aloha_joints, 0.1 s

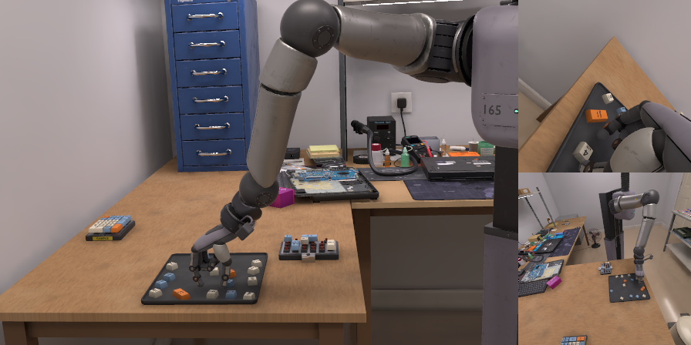R joints 106 7 -26 104 11 23 38, 421 -402 34, 0 0 -100, 53 -85 0, 18, tips 12 18 104, 13 61 106, 5 37 62, -8 34 55. Torso joints 806. Base. Camera 1040 461 464, -64 -74 -21, -75 66 -5
[1.848, 0.128, -0.446, 1.813, 0.199, 0.403, 0.655, 0.22, 0.012, 0.018, 0.104, 0.013, 0.061, 0.106, 0.005, 0.037, 0.062, -0.008, 0.034, 0.055, 0.806, 0.000, 0.000, 0.000]

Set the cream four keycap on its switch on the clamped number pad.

[1.827, 0.128, -0.441, 1.797, 0.207, 0.405, 0.656, 0.16, 0.013, 0.023, 0.104, 0.013, 0.055, 0.106, 0.005, 0.037, 0.062, -0.008, 0.034, 0.055, 0.806, 0.000, 0.000, 0.001]
